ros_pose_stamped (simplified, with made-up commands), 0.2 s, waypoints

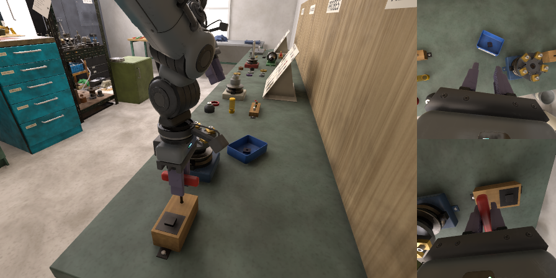R 368 -89 97, -1 0 -100, 2 -100 0, 21. L 350 295 237, 48 -15 -87, -31 -95 0, 36. Base. Camera 526 -423 424, -24 84 -50, 96 28 1
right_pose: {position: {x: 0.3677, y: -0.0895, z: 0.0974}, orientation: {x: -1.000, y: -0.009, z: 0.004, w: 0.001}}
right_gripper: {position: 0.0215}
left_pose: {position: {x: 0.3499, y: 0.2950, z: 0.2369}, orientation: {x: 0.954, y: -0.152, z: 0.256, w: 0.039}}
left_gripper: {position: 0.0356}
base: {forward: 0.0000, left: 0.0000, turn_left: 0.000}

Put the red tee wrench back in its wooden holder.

right_pose: {position: {x: 0.3677, y: -0.0893, z: 0.0890}, orientation: {x: -1.000, y: -0.009, z: 0.004, w: 0.001}}
right_gripper: {position: 0.0004}
left_pose: {position: {x: 0.3499, y: 0.2949, z: 0.2367}, orientation: {x: 0.954, y: -0.152, z: 0.256, w: 0.039}}
base: {forward: 0.0000, left: 0.0001, turn_left: 0.000}
